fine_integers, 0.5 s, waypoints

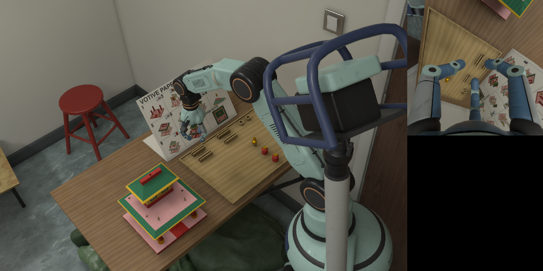R 488 -248 223, -3 -1 -100, 86 -51 -2, 42, tips 0 -30 146, 25 15 147, -25 14 147. Base. Camera -25 841 1376, 29 -66 -69, -94 -32 -10
48766,-24754,22318,-27193,-15514,496,4209,0,-2951,14628,2502,1458,14666,-2489,1420,14668,0,0,0

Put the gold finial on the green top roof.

37182,-39224,15100,-27175,-15679,207,4166,0,-2951,14617,2455,1414,14642,-2510,1422,14676,-3,5,0
